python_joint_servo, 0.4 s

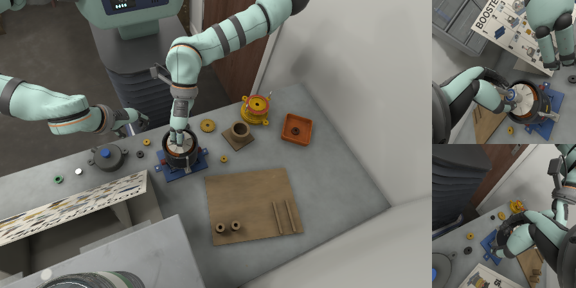R joints 92 69 -91 109 142 -56 -47, 429 -132 171, 0 0 -100, -22 98 0, 40, tips 13 13 104, 20 65 105, 5 66 105. L joints 100 41 -89 109 75 -71 97, 489 -20 180, 0 0 -100, -90 44 0, 34, tips 12 -16 104, 20 -63 105, 5 -62 105. Torso joints 229. Base. Camera 803 -100 760, -38 25 -89, 40 91 8
right.servo_j([1.599, 1.200, -1.582, 1.909, 2.482, -0.979, -0.816])
right.gripper.move(0.040)
right.move_thumb(0.013, 0.013, 0.104)
right.move_index(0.020, 0.065, 0.105)
right.move_middle(0.005, 0.066, 0.105)
left.servo_j([1.738, 0.713, -1.551, 1.909, 1.309, -1.246, 1.689])
left.gripper.move(0.034)
left.move_thumb(0.012, -0.016, 0.104)
left.move_index(0.020, -0.063, 0.105)
left.move_middle(0.005, -0.062, 0.105)
torso.move(0.229)
base.move(0.000, 0.000, 0.000)

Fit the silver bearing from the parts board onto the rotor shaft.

right.move_index(0.020, 0.066, 0.105)
left.gripper.move(0.023)
left.move_thumb(0.013, -0.021, 0.104)
left.move_index(0.020, -0.058, 0.105)
left.move_middle(0.005, -0.059, 0.105)
